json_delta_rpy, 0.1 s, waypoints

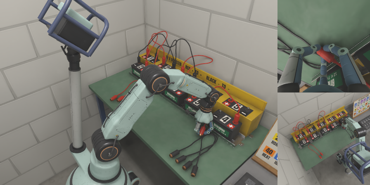R 472 -144 22, -13 -2 -99, 98 12 -14, 20, tips 0 -18 145, 9 2 145, -24 13 146. Base. Camera -265 -626 949, 45 65 -61, 80 -60 -5

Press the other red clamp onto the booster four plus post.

{"arm": {"position": {"x": -3.7, "y": 1.7, "z": 11.0}, "rotation": {"roll": 0.2, "pitch": 0.2, "yaw": -0.1}, "grip": 0.03, "thumb": {"thumb_x": 0.0, "thumb_y": 8.8, "thumb_z": -4.1}, "index": {"index_x": -14.2, "index_y": -5.4, "index_z": -8.6}, "middle": {"middle_x": 16.7, "middle_y": -9.1, "middle_z": -7.0}}, "base": {"forward": -0.1, "left": -0.4, "turn_left": 0.0}}
